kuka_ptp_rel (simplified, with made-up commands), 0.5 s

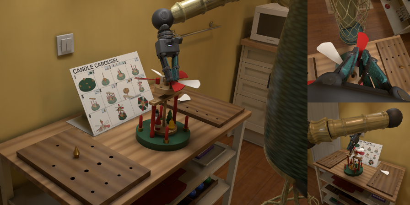R joints 114 62 51 112 127 74 80, 576 -294 295, -39 36 -85, 70 71 -2, 13. Torso joints 822. Base. Camera 143 893 752, 36 -84 -41, -91 -41 6

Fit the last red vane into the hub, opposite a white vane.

PTP_REL {A1 -0.25, A2 -0.05, A3 -0.13, A4 -0.04, A5 -0.14, A6 -0.29, A7 -0.14}
GRIP(0.1)
